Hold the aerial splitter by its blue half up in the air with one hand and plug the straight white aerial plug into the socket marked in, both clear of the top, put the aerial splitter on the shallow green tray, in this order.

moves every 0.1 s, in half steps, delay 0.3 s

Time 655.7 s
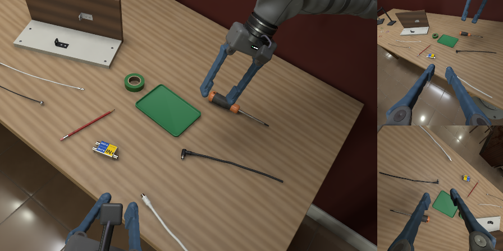C554 R532649377464589472407463499056e635604419 L485639305501560580595525480030e522598178

R443528490480546511500 L506582525525476494500
R443526492480546511500 L511576520525474496500e504530501
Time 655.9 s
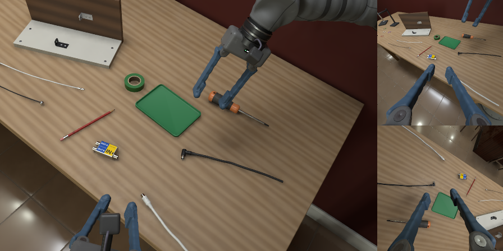C554 R528651376459587471409461512056e634609418 L484646308500555583596524485030e522600179

R443528490478546510500 L516570515523474496500
R443526492478546510500 L518562511521472498500
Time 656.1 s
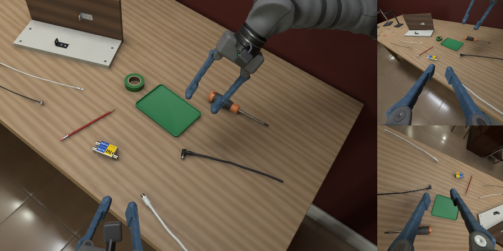C554 R523653376453584472412460526056e633614417 L484653310496549587597523491030e522604179

R443528492480546511500 L518558511519472493500
R443528492480544511500 L518554513518472491500
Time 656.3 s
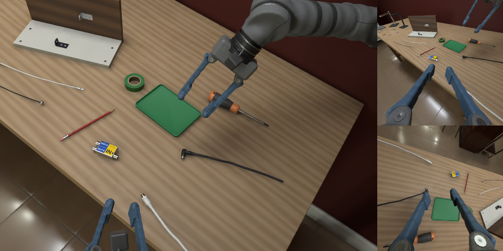C554 R519655375448581473417459539056e632618416 L485659312491543590598522499030e522607180

R443528492480544511500 L518550515514472488500
R445526492480546511500 L515546519511472486500
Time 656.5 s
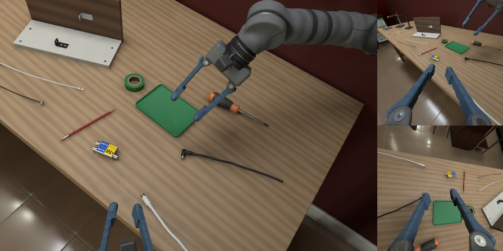C554 R515657374444579475422460548056e631622414 L486663313486540591598521506030e523609180

R445526492480546511500 L514542523507470485500
R445526492480546511500 L513536527505470483500
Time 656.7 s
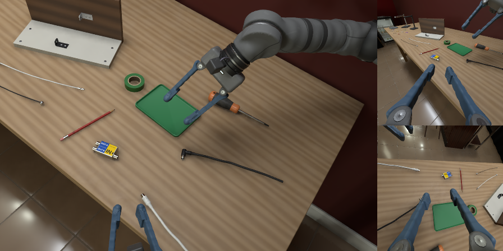C554 R511659374439576478430461559056e629626412 L488667314480535592597518514030e522611180

R445528492480546511500 L515530529501470484500
R445528492480546511500 L515524531499470484500
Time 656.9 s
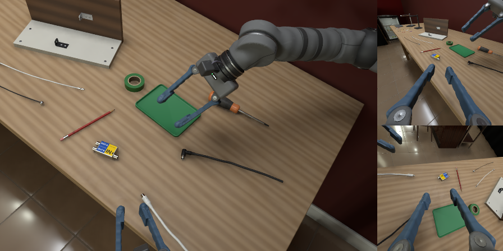C554 R505662373434573482441463572056e628630409 L489671316473532591596513524030e521613182

R443528492478546510500 L514520533493470482500
R443530492478546510500e466540449 L514518535489472482500
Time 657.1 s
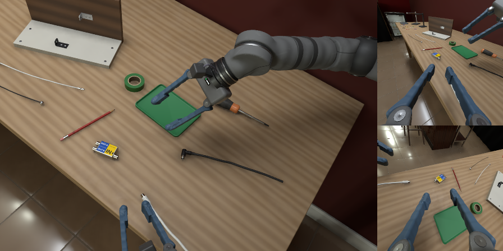C554 R501664373430570487451466580056e626634406 L490674318467532589594508532030e520616184

R441532489480546511500e460512460 L512522533485474483500
R437536489480546509500e448462484 L513526531483478483500
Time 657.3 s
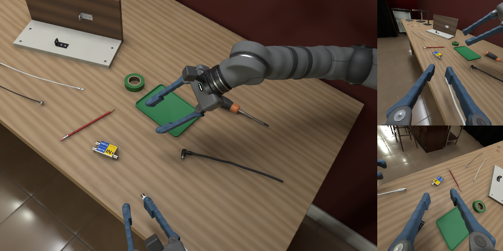C554 R497666372427568492462470588056e623638403 L491676320462534586592504539030e519619187

R433538488480546509500e433410502 L511532526480480484500
R431542490480544509500e414374501 L510536524479484484500
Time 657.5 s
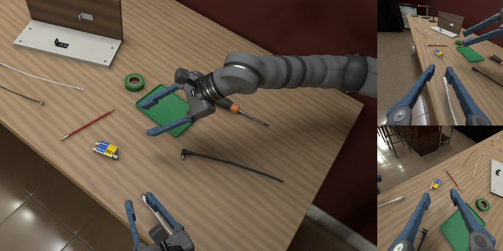C554 R493668371425566495471474592056e621641399 L492677322458537583589502545030e518622190

R428548493480544509500e402366480 L509538520478486486500
R428552495480542509500e399386451 L507536518480488486500
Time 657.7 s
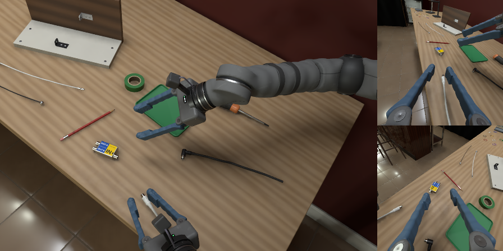C554 R487671370423563503486479597056e617641396 L493679325454544577586499551030e516625194

R427552497480540509500e406428426 L506532513482490489500
R430550495482536507500e421470410 L504524513486492489500
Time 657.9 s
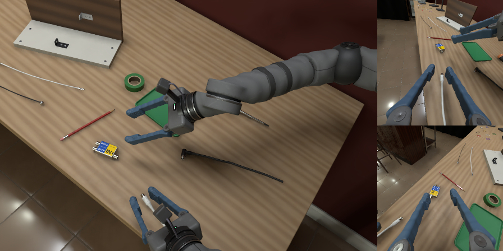C554 R481675369422562509499484599056e611632397 L494682327452550573583499555030e514628199

R434546494487530506500e434500405 L506522511487494492500
R443542492489526504500e448516407 L504518509489496492500
